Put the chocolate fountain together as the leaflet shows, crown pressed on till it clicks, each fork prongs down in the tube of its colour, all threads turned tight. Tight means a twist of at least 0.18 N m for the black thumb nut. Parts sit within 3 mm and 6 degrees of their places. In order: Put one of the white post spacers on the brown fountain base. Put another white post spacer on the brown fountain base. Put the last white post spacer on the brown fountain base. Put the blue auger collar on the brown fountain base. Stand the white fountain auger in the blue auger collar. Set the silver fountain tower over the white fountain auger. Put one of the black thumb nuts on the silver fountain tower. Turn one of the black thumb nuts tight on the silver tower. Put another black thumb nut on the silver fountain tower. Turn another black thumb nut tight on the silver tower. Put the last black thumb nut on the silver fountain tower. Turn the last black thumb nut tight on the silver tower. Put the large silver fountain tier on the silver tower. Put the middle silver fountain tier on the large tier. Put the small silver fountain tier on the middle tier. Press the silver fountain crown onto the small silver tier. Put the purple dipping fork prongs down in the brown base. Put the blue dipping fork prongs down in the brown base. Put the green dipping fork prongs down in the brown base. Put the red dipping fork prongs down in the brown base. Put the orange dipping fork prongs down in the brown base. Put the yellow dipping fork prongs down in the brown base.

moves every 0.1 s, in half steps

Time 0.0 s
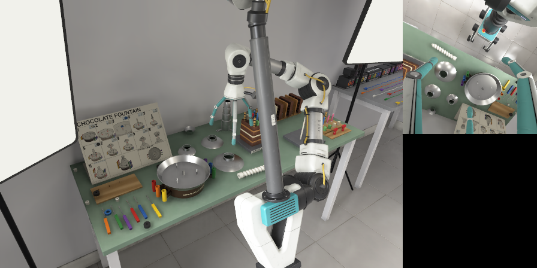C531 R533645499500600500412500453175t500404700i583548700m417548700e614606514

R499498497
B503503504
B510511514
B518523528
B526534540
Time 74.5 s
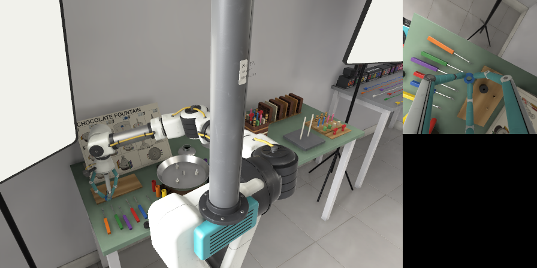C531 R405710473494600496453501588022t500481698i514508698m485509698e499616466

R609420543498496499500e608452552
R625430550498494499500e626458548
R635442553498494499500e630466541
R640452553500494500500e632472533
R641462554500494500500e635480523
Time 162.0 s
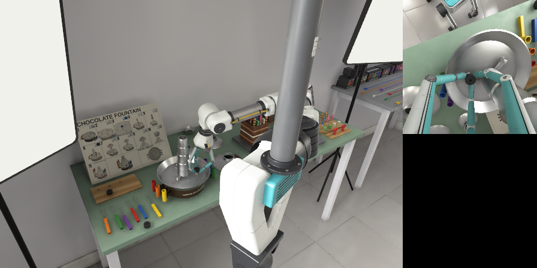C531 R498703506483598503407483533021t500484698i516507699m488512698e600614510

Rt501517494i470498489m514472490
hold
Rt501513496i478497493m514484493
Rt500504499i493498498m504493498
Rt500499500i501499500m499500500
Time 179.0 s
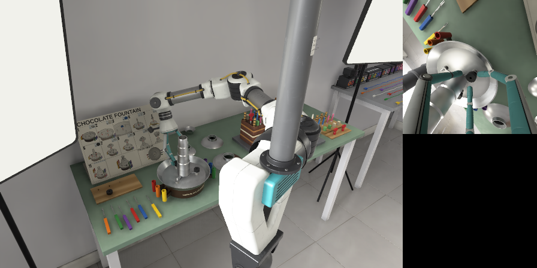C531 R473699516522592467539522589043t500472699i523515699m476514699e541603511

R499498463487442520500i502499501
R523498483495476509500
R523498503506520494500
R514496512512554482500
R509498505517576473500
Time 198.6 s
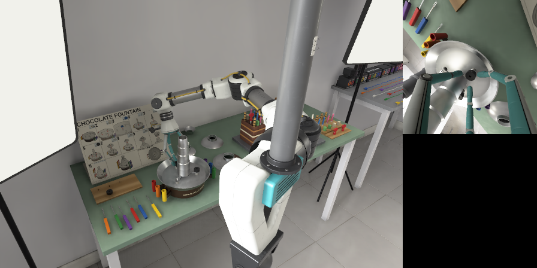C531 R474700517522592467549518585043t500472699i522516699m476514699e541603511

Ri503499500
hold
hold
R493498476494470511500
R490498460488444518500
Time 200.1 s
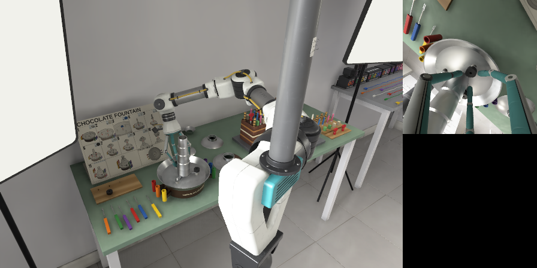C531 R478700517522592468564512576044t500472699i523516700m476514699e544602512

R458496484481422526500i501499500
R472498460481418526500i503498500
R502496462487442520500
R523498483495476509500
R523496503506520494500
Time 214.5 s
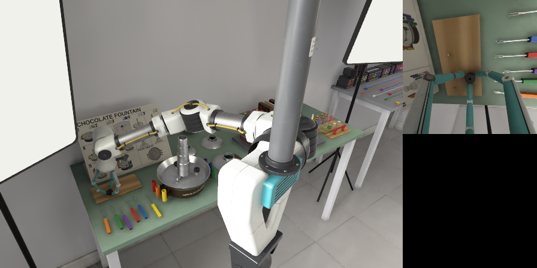C531 R401718488490599507495507400030t500479700i518510700m481510700e497620481

Rt500501500i499499500m501499500
Rt500506498i493496498m507496498
R502498496t500510497i488493496m512493496
Rt500511497i486492495m514492495
hold
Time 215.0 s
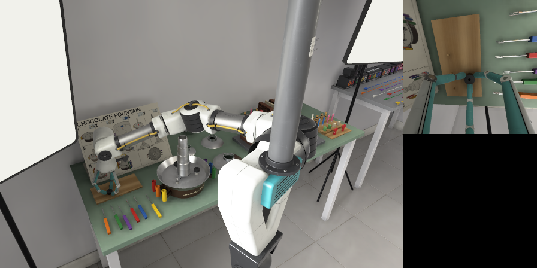C531 R401719488490599507495507400022t500482699i515509699m485509699e497621481

hold
R501490498
R501482498
R502472496
R504464493
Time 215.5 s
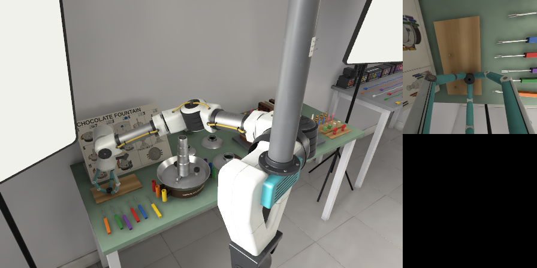C531 R401716488490599507495507400022t500482699i515509699m485509699e497620482

R514452483500506500500e510466519
R531440469498512499500
R564434448498526499500
R594430435498538499500
R621432431498550499500e577444569
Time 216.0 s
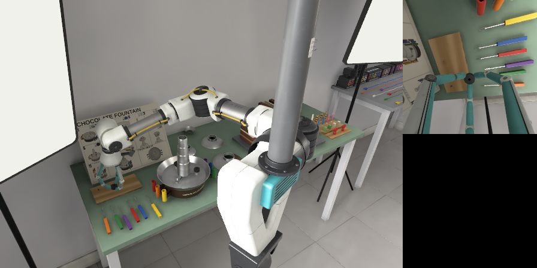C531 R410705481491599508483506402022t500482699i515509699m485509699e505610491

R640438439496560498500e585444566
R652446455497566496500e593452564
R660454473497570496500
R662462499499570497500
R662468524499572497500
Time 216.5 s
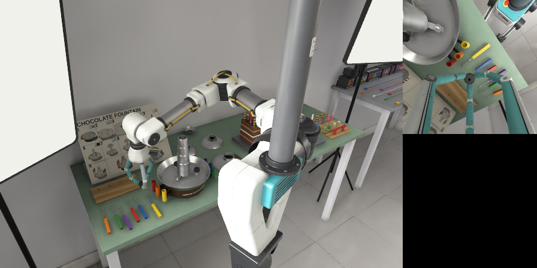C531 R446693473495599511435505424022t500482699i515509699m485509699e526600505

R656480548501570498500e633484552
R645492567501566498500
R622506573501556498500
R596520570501544498500
R563528552501530498500
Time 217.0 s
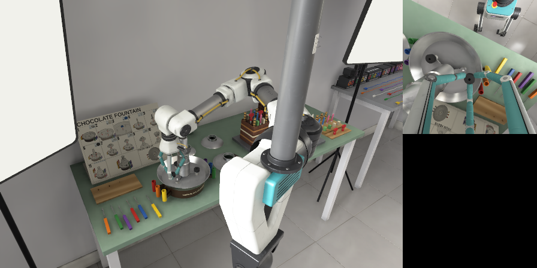C531 R473694488500599512410505457022t500482699i515509699m485509699e553600514

R535528532
R516520513502508496500
hold
R501500498503500499500
R499498497
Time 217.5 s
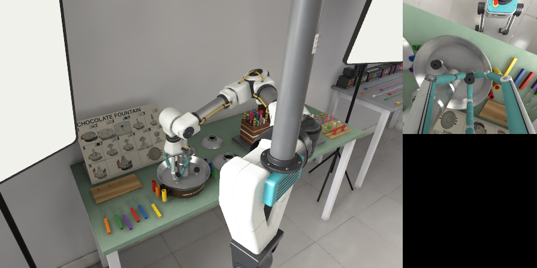C531 R476697491502599513408507462022t500482699i515509699m485509699e557602514

hold
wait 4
R499504497499500502500
R496510498
R498516499i488492495m512491495
R498516499
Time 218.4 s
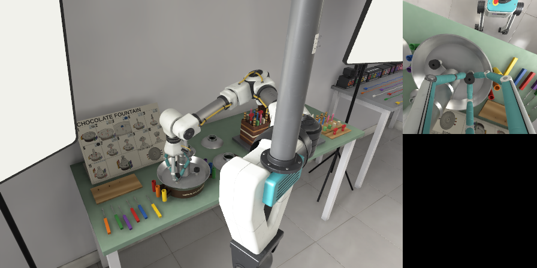C531 R476699491501599512408506462022t500482699i515509699m485508699e557603515

R499512497
hold
hold
R499498497500500500500
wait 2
R499498497500512500500
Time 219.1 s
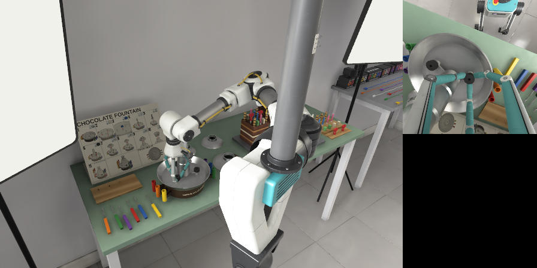C531 R476701491501599512408506462022t500482699i515508699m485508699e557604515

R499498497500524500500
R499498497500544500500
R498498499500558500500
R498498499500568500500e488502498
R498498499500568500500t500510497i488493496m511491496
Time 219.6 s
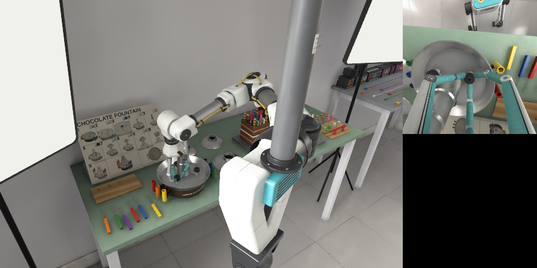C531 R476701491505599511400506493022t500482699i515508699m485508698e555605514

R498496499500558500500
R499496497500544500500t500508498i491495497m508493497
Rt500503499i497498499m503498499
R499496497500506500500t500499500i501500500m499500500
Rt500499500i501501500m499501500
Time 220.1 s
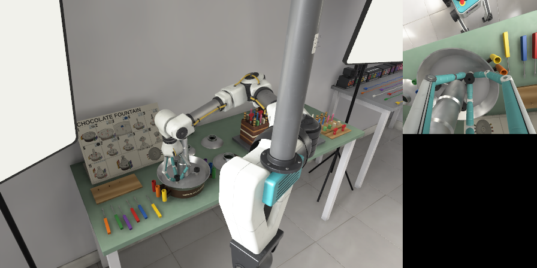C531 R476700491508599509403506522024t500481699i516508699m484509699e554605514

R500496496503494499500t500498500i501501500m498501500
R500494496507490495500t500498500i502501500
R499494493515482490500t500494500i505503500m495503500
R498494492524472486500t500493500i507504500m493504500
R497494489531464480500
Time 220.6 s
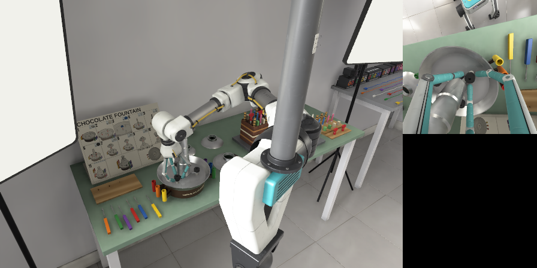C531 R476700491511598516401509512037t500474699i521512699m479512699e549604513

R499494490531464480500i503502500
R499494490525470484500
R501494494517482489500i500501500
hold
hold
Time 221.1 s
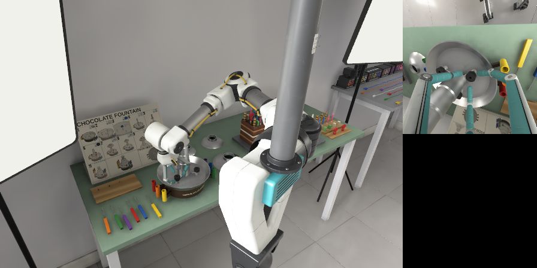C531 R476699491517592535402519496043t500472699i524514699m476514699e539603510

R501498498500500500500t500499500
hold
hold
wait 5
R500500496
hold
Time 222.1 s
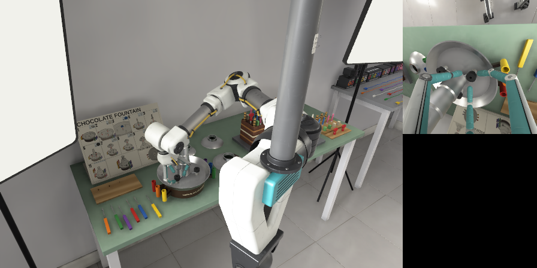C531 R476699491517592535402519496044t500471699i524514699m476514699e539603510

hold
hold
R521498500495470488500e519490506
R537498504491444479500e529482509
R527496513492450482500
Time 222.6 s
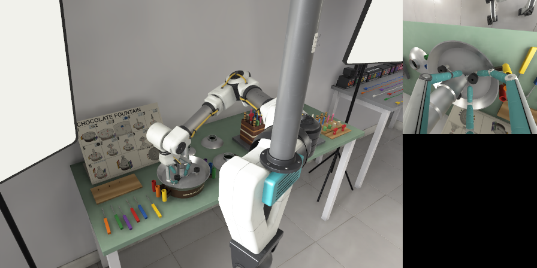C531 R479699491517592535405524482044t500471699i524514699m476514699e541602511

R502498517496478491500
R483496511503520506500
R481498501510554519500
R488498501514576528500
R492498507515580531500i497505500
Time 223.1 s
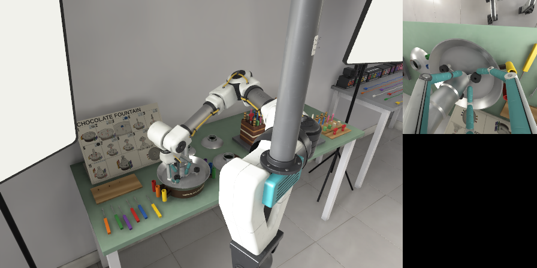C531 R478699493517592535402520495045t500471699i528510699m476514699e541603511

R481498510512560525500i495506501e498508499
R471498507507530513500e488504496
R481498485498486495500i490504500e479496493
R503498461491446479500i497500499e488494496
R531496467487422470500i500499499e510484503
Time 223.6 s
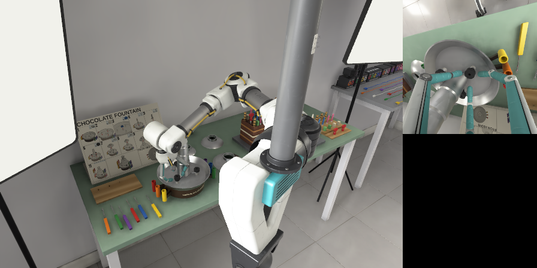C531 R475699492517592535401515508043t500471699i522516700m476514699e538603510

R546498491487418470500i502498500e531482510
R531500514491442479500
R503498524496476491500
R483496514503520506500
R481496501510556519500
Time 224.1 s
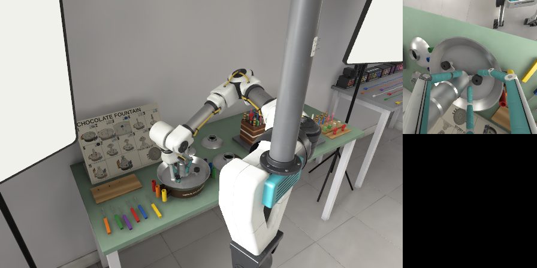C531 R479699494517592535407526474045t500471699i527513700m476514699e542601511

R488498501514576528500
R492498507515580531500i495502499
R483498511512560525500i493504499e498508499
R474498506507530513500i491504499e487502495
R482498483498486495500i489503499
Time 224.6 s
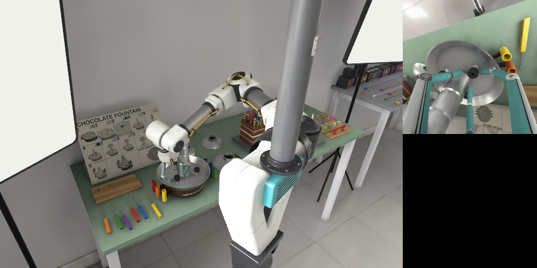C531 R476699495517592535402510520045t500471699i525516699m476514699e540603511

R503498461491448479500i496500499
R531498467487422470500i501499500
R546498491487418470500i503498500
R528498515489442478500i503499501
R503498524496476491500e516492504
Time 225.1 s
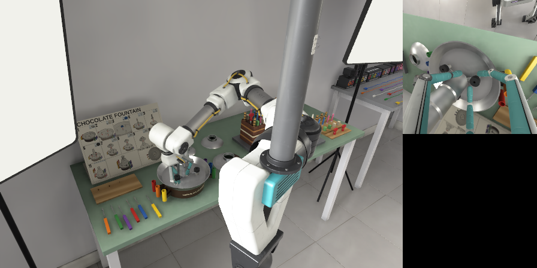C531 R480699492517592535407527473044t500471699i524514699m476514699e542602511

R483496514502520508500e498498499
R480498498509554521500e490504497
R487498500514576528500e496514500
R489496508515580531500i496504500
R483498511513560523500i494505499
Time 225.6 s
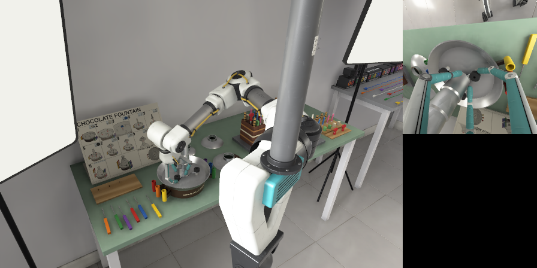C531 R478699493517592535401515507047t500471699i530511700m476514699e541603511

R474498506507530513500i492505499
R484498484498486495500i490504499
R503498461491448479500i497500500
R531496467487422470500i501498500
R546498491487418470500i503498500e534482509
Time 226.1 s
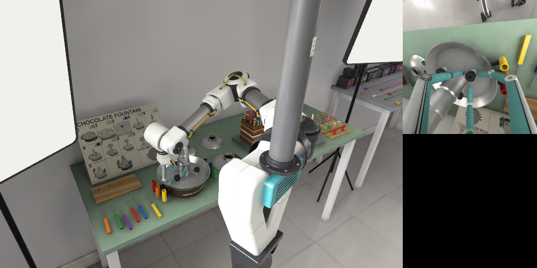C531 R476699491517592535402517501043t500471699i522516699m476514699e539603510

R530498516491442479500e534484509
R504498522496476491500e516492504
R484500512503520506500e494504499
R481498501510554519500e494512499
R486496501514576528500e502516501
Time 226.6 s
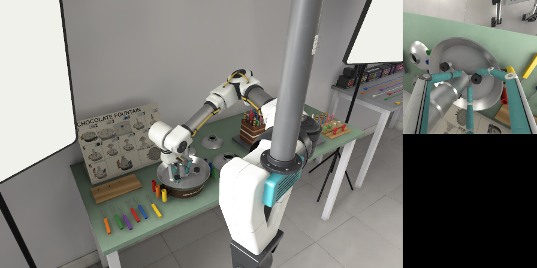C531 R479699493517592535404524483045t500471699i528510699m476514699e541602511

R489496508515580531500i496505501e510516503
R481498510512560525500e500514500
R474498506507530513500i491504500e490510497
R486498488498486495500i490503499e482498495
R505498466492452482500i497500499e488492496
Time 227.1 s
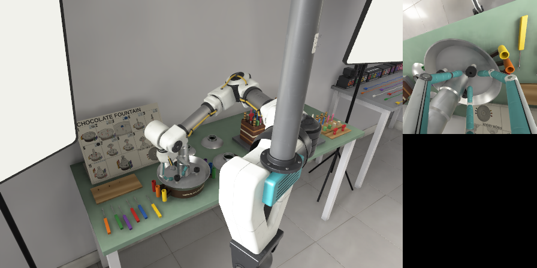C531 R475699494517592535402511517043t500471699i523516700m476514699e539604511

R512496465492452482500i501499500e496490498
Ri503498500
hold
hold
hold
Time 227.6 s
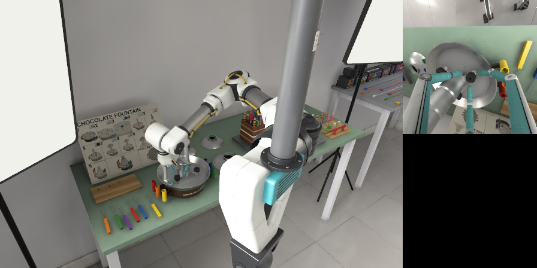C531 R476699490517592535402519495044t500471699i524514699m476514699e538602510

hold
R522498501497468489500
R537500507491442479500
R528502515493446480500
R501500519496476491500
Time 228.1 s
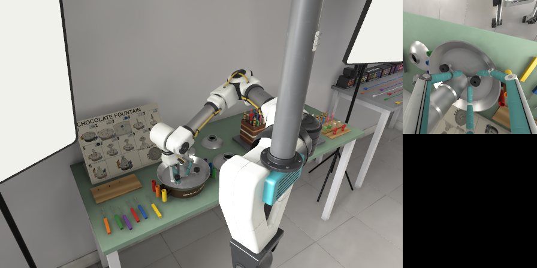C531 R480699491516592535406526476044t500471699i525514699m476514699e542601511

R483498511503520506500
R480498498509554521500e490506497
R489498499513576530500e498512499
R492498507515578531500i496503500
R484498509511558522500i495504500
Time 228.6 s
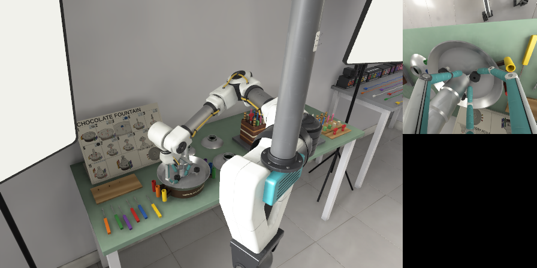C531 R478699493516592535401515506046t500471699i530511700m476514699e541603511

R474498506505530512500i493505500
R482496483498486495500i490504499
R505496462493446480500i496500499
R531496467488422471500i501498500
R545498493488418468500
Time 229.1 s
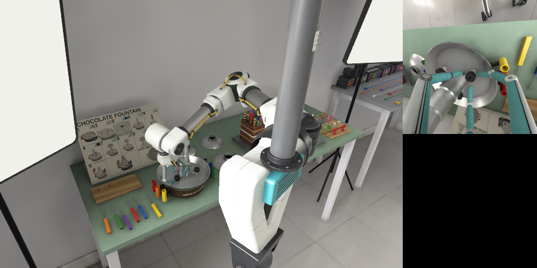C531 R477699490516592536402519493043t500471699i522516699m476514699e539603510

R528498515489442478500
R503500524494476490500e516490504
R484498512502520508500e500498500
R482498499509554521500e490508497
R489498499514576528500
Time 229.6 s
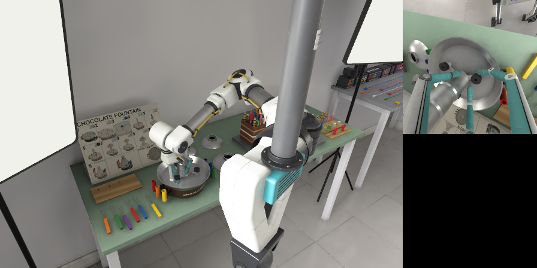C531 R479700493516592535404523482045t500471699i527513700m476514699e541602511

R492496507513580530500
R483496511511560522500i495503499
R472498505507530513500i493503499
R482498483498484495500i491503499
R505498462491446479500i496500500
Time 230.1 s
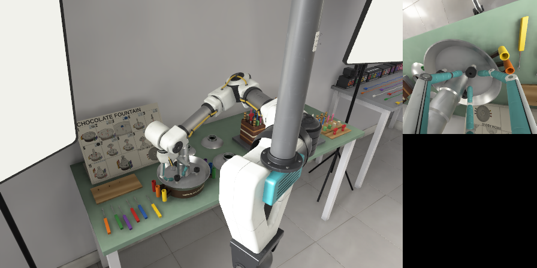C531 R475700494516592535402511516044t500471699i524515699m476514699e539604510

R533496468487422470500i500499500e510480503
R545498493488418468500i502499500e531478510
R528498515491442479500i502499500e527480508
R502500522496476491500e512492504
R484496512503520506500
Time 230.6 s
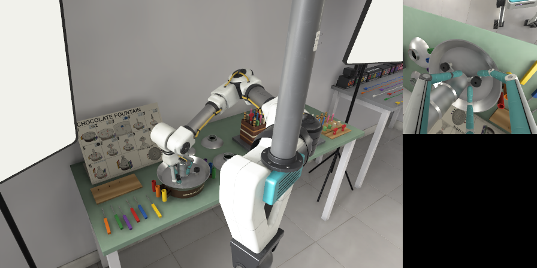C531 R480700493516592535409527469044t500471699i524514699m476514699e542601511

R481496501509554521500
R488496501513576530500
R492498507515580531500i497502500
R484498509511560522500i495503500
R474498506506528510500i492504500
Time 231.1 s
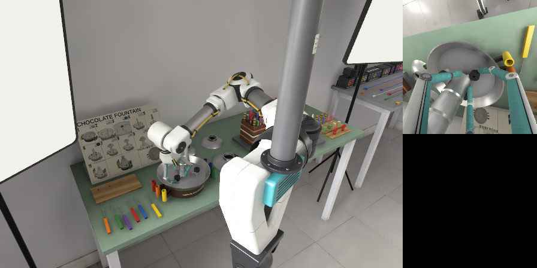C531 R478699494516592535401513511047t500471699i531512700m476514699e541604511

R484498484498484495500i491503499
R505498462491446479500i496500499e487486495
R531496467487422470500i501498500e506476501
R543496492487418470500
R528500515489442478500
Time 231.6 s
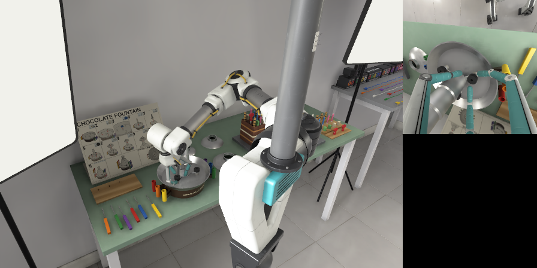C531 R479699491516592536405524481043t500471699i524514699m476514699e540601511

R504500522496476491500i501500500
R485498515503520506500
R482496499510554519500
R487496500514576528500
R492498507515580531500i496502500
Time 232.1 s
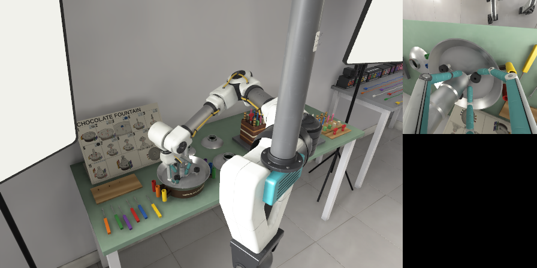C531 R478699493516592535402520494046t500471699i529512700m476514699e541603511

R484498509510560524500e498508499
R474498506505530512500i492504500e490504497
R484498487498484495500i490503499e481492494
R503498465492450482500i495500499
R514496466493450483500i501499500
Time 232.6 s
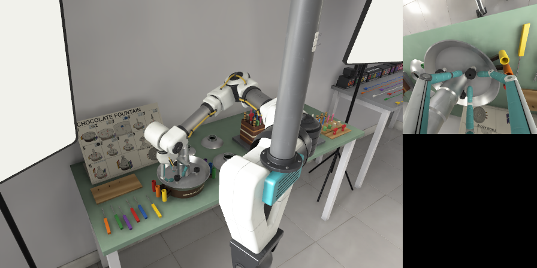C531 R475700492516592535401515507043t500471699i522516699m476514699e539603510

hold
R504498493
Ri501500500
hold
hold
